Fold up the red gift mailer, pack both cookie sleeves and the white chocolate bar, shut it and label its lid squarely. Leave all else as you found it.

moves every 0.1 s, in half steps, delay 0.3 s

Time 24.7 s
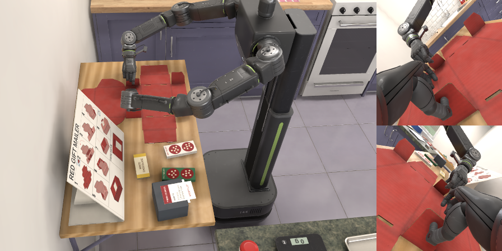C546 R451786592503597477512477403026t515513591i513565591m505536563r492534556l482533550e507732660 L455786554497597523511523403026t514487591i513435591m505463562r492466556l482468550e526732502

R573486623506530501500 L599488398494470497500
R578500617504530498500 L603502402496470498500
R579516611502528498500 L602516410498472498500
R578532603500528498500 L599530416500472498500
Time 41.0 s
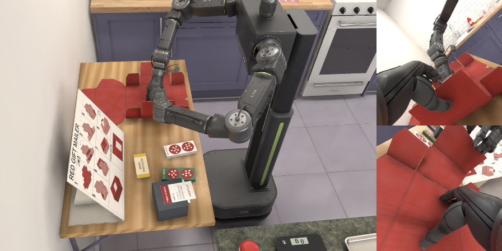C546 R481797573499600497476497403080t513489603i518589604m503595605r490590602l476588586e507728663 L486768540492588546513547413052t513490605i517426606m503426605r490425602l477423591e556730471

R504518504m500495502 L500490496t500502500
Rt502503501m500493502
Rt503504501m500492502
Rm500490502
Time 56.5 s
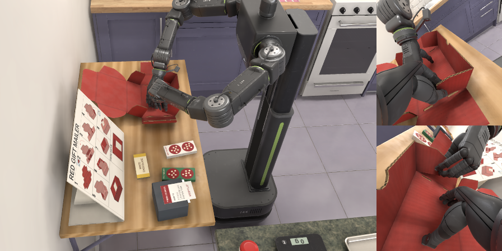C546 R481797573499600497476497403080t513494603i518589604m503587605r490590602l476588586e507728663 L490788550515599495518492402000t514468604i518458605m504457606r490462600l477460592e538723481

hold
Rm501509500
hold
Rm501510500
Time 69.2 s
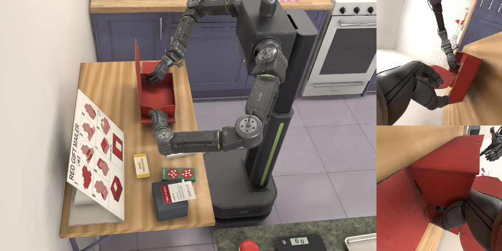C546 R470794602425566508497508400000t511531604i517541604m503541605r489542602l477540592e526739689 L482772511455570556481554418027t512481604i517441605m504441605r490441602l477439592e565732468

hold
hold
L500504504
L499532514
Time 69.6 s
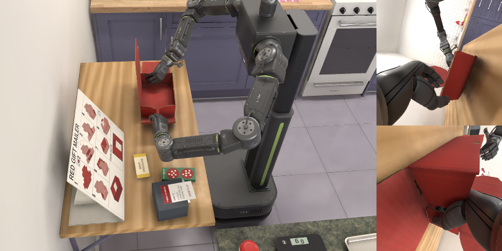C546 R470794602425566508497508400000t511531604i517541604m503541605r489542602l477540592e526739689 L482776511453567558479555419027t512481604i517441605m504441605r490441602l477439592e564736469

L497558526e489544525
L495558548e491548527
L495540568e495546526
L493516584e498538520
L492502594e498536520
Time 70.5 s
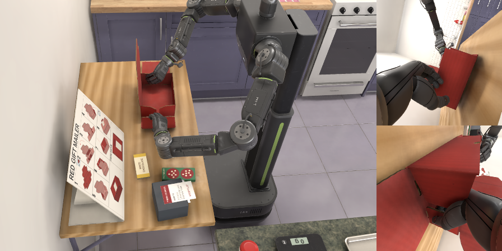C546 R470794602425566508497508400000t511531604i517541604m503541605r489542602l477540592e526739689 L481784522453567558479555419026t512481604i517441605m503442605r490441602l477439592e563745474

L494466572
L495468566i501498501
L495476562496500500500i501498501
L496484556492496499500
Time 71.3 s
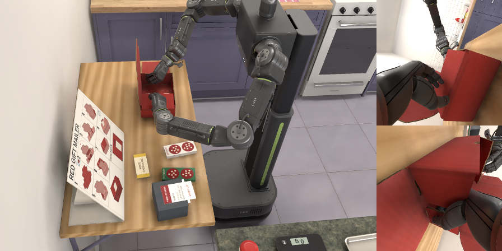C546 R470794602425566508497508400000t511531604i517541604m503541605r489542602l477540592e526739689 L479776544453568556479553418027t512481604i518441606m503442606r490441602l477439592e560747477

L504530515454472493500
L505532511452472495500t501499501i500503499
L505532507452472495500t501499500
L506532505454474495500i500503499
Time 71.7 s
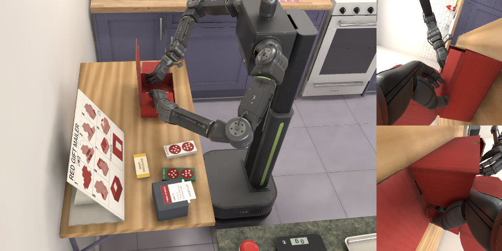C546 R470794602425566508497508400000t511531604i517541604m503541605r489542602l477540592e526739689 L479778549450578538489538408028t512481604i518438606m503442606r490441602l477439592e558741474

L504534500462478496500i500503500
L502536498472482497500
L498540496
L498538496
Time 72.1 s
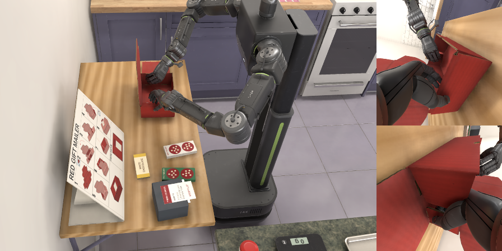C546 R470794603425566508497508400000t511531604i517541604m503541605r489542602l477540592e526739689 L480784549450586510504514401027t513480605i517440605m503442606r490441602l477439592e554733473

L498530496i501504499
hold
Li501506499
Li500506499m500501499
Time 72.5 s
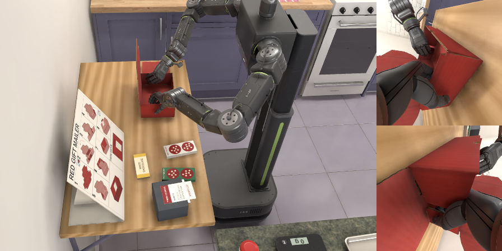C546 R470794603425566508497508400000t511531604i517541604m503542605r489542602l477540592e526739689 L480789549450587497511503401027t513480605i517439606m503441606r490441602l477439592e552734475

L500506496i500506499
Li500507499m500502499
Lt500497500i500503500m500501500r499503500l500503500
L494508497498502498500t500491500i500501500m501500500r499509500l500508500
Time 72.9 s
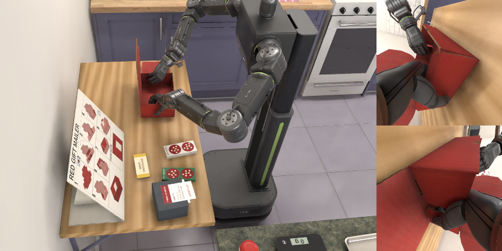C546 R470794603425566508497508400000t511531604i517541604m503542605r489542602l477540592e525739689 L480791549450587496512502401028t513480605i518439605m503440606r490441602l477439592e552735475

L488510501496504496500t500496499i500502500m500501500r500504500l500504500
L488508501t501490497i500507499m500503499r501503499
Lt502483493i499513497m500506498r501502499
L494502497t502477490i499516496m500507498r500504499
Lt502479491r500505499
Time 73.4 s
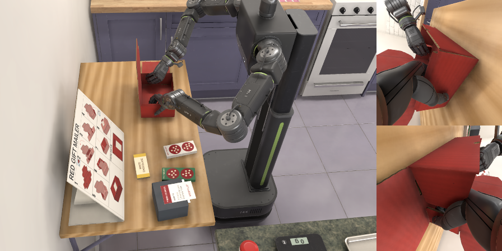C546 R470794603425566508497508400000t511531604i517541604m503542605r489542602l477540592e525739689 L480791549451587496511502401023t513474605i518438606m504440605r489444603l477445592e551735475

Lt502480491i500515496m500507498l500501500
Lt502480492i500515496m500507498r500505498l500502500
L498502502m501507498
L498504502
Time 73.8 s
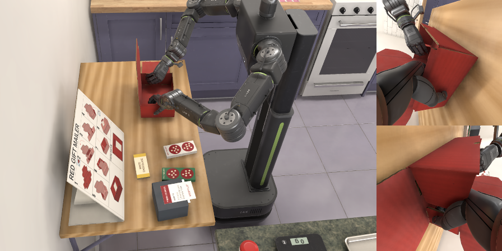C546 R470794603425566508497508400000t511531604i517541604m503541605r489542602l477540592e526739689 L479792548452587496510501400016t513470603i517441605m503442604r489445602l477444592e550735476

L498506502
L498508502
L498512502t503479491
L498514502
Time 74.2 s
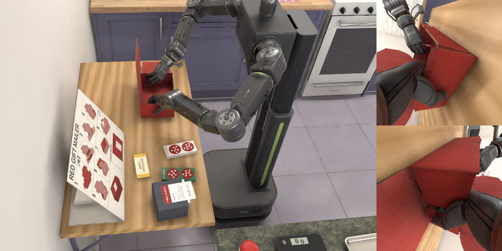C546 R470794603425566508497508400000t511531604i517541604m503541605r489542602l477540592e526739689 L479792549452587496510501400014t513470603i518443605m504444604r489446602l477445592e550735476

L498516502
L498518502
hold
L500518504
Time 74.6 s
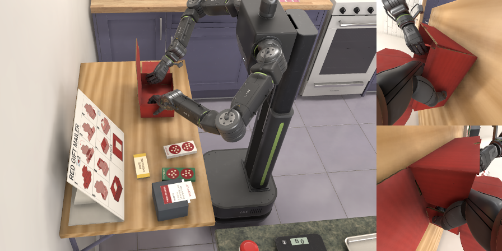C546 R470794603425566508497508400000t511531604i517541604m503542605r489542602l477540592e526739689 L479792548451587496510501400012t512470603i518444605m504445604r489446601l477446592e550735476

L500518504
L500518504
Lt506481492i499508498r501502500
Li499507498m499502500
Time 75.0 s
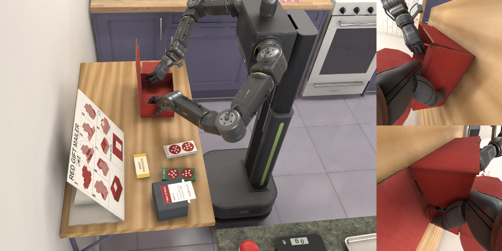C546 R470794602425566508497508400000t511531604i517541604m503541605r489542602l477540592e526739689 L479793548451587496510501401009t512469602i518447604m504447603r489447601l477446592e550735476

hold
hold
L497516506500500500500t507481492r500503500
L497520506500500502500
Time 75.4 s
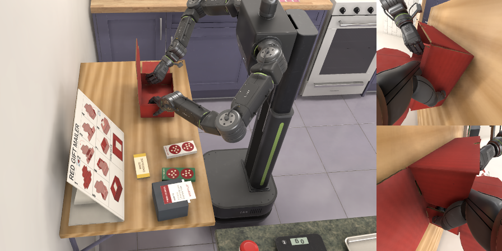C546 R470794602425566508496508400000t511531604i517541604m503541605r489542602l477540592e526739689 L479794548451587496510501401008t511468602i517448604m503447603r490448601l477446592e550736476

L495524506499500506500
L493528505499500510500t504481491i500508497m501502499
L492528503499500514500
R495514506 L490530503498500516500
L490530503498502520500r500501500
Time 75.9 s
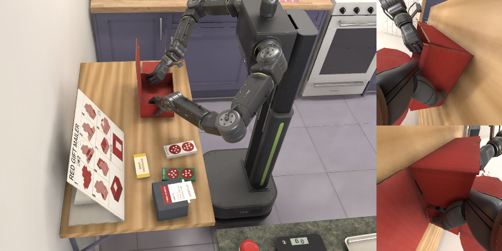C546 R470794603425566508496508400000t511531604i517541604m503542605r489542602l477540592e526739689 L479794548450587496510501401008t512469602i517449604m503448603r490449602l477446592e550736477

L488530503498502522500r500499500
Li500504499
hold
Lr500501500
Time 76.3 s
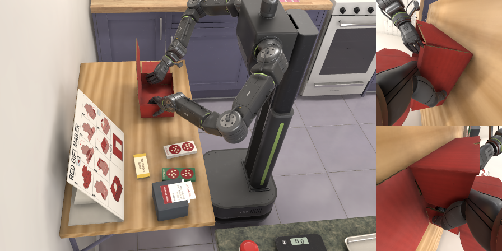C546 R470794603425566508496508400000t511531604i517542604m503542605r489542602l477540592e525739689 L478794548446584494512501401006t513469602i517452602m504449603r490450602l477446592e551738477

hold
hold
Lr500499500
Rt503515494i500495497m501496498
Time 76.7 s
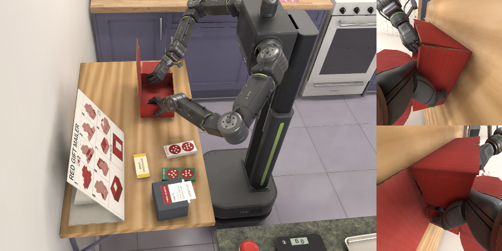C546 R470794603425566508496508400000t511531604i517542604m503542605r489542602l477540592e525739688 L478795548442581493512500401006t514469602i517452603m504449603r490449602l477446592e552739477

Rt501505498i500498499m500499499r500499500 L494524503500502502500
R493512505t500499500i500501500m500501500r500501500l500501500 L498520504496500496500r500501500
R493510505t500499500i500501500r500502500l500502500 L500516504493498489500
R499504506t500499500i500502500m500502500r500503500 L499512506493496487500
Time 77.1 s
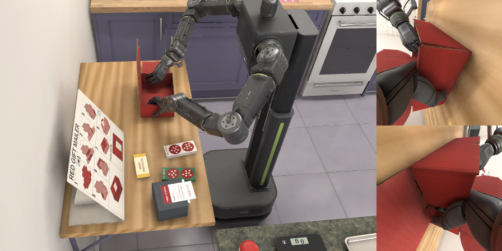C546 R470794603425566508496508400000t511531604i517542604m503542605r489542602l477540592e525739688 L478795548442581493512500401006t514469602i517452603m504449603r490449602l477446592e552739477

R522484502t500498500i500503500m500503500r500503500l500503500 L499510506r500499500
R548462499500500502500t501495500i500507501m500508500r500507500l499508501 L499508506497498494500t504479491i500508497m500503500r500503499l500502500
R567436497495502491500t502489500i500513501m500511500r500514500l499515500 Ll500503500
R570420499490502479500t502482499i500517501m500514500r500517500l500520500 Lt505480492
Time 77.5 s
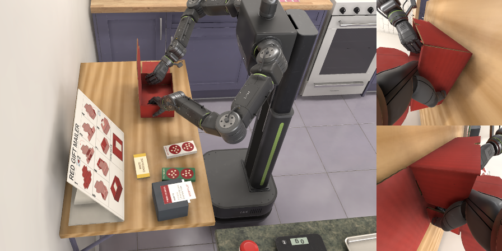C546 R470794603426567508496508400002t511528604i518543604m503543605r489544602l477542592e525739689 L478795548448585490513497401005t512468602i517451603m504449603r490450602l477446592e551738477

R556420504486502464500t501481500i500519501m500516501r500518500l501517500
R537430508485502456500t500484500i500519500m500517501r500518500l500518500 Lm500504499
R523438509483502450500t500492500m500515500l501512499 Lt505480491
R515442510481502448500t500498500
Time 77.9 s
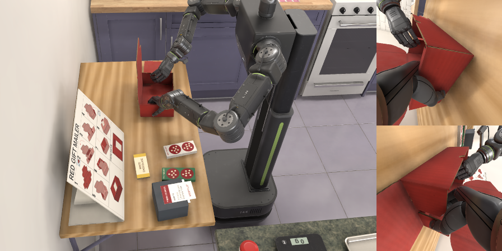C546 R478787602428569507496506400024t512518604i518555605m503554605r489557602l476556592e527736692 L478795549450586488514495401005t511467602i518451603m504449604r490449602l477448592e550738478

R511444511481502448500l500503499 Lm500504498
R509444511479502448500 L504508500500500500500
R507446513479502448500
R504446515479502450500
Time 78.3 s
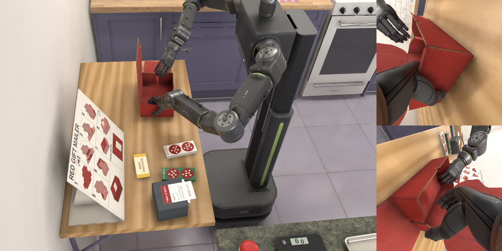C546 R483777603446584502496499400057t512504604i518574605m503573605r489574602l478572592e527727696 L478795549450586488514495401005t511467602i518451603m504449604r489449602l477448592e550738478

R502448522477500449500
R496452534475496451500
R486460557470488459500
R473472582465482466500
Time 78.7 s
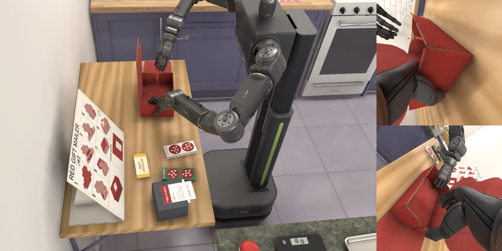C546 R485770605471595493493491401057t512504604i518574605m503574605r489575602l477575592e528719698 L478795549450586488514495401005t511467602i518451603m504449603r489449602l477448592e550738478

R462492607462476480500
R459516624459476490500e536530520
R464548627460480498500e529534513
R473576622462486500500
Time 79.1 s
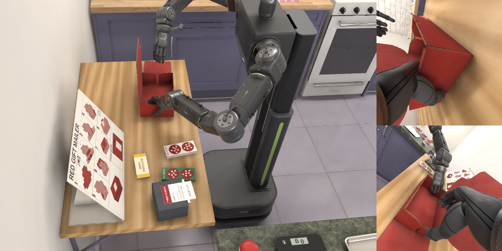C546 R484764612494598480494479402057t512504604i518574605m503574605r489575602l477575592e531718701 L478795549450586489514495401005t511467602i518451603m504449603r489449602l477448592e550738478

R483602599470492501500
R490618571476498501500
R498616538486500500500
R501602510
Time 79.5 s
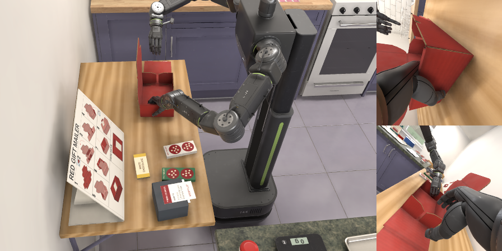C546 R478768630502592460503460408057t512504604i518574605m503574605r489575602l477575592e537723704 L478795549450586488514495401005t511467602i518451603m504449603r489449602l477448592e550738478

R504568498 Lt506480490
hold
hold
R502504498
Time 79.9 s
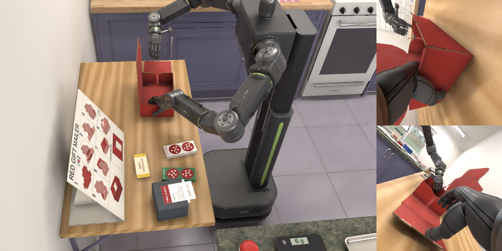C546 R477785638503587450504450414057t512504604i518574605m503574605r489575602l477575592e537732702 L478795549450586488514495401005t511467602i518451603m504449603r489449602l477448592e550738478

hold
hold
hold
hold
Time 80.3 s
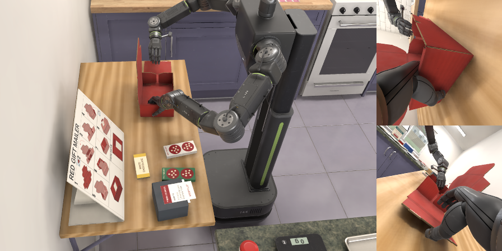C546 R477790638502587450504450413057t512504604i518574605m503574605r489575602l477575592e536734700 L478795549450586488514495401004t511467602i518451603m504449603r489449602l477448592e550738478

R514496481500504500500e512510503
R524494462500508500500e521512508
R524490444
R517486437
R509486435
R507492436
